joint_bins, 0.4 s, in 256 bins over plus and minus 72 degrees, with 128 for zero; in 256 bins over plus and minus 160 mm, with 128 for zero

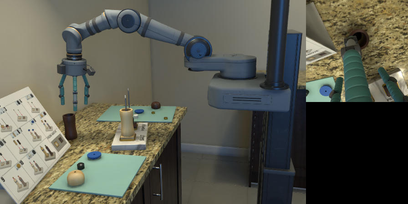R joints -1 -11 59 51 -22 75 -41, 734 108 165, 11 1 -99, 54 -84 6, 98. Torso joints 918. Base. Camera 35 1196 512, 29 -92 -27, -96 -29 -4

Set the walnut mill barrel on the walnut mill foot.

126 134 140 110 126 133 126 195 128 128 128 128
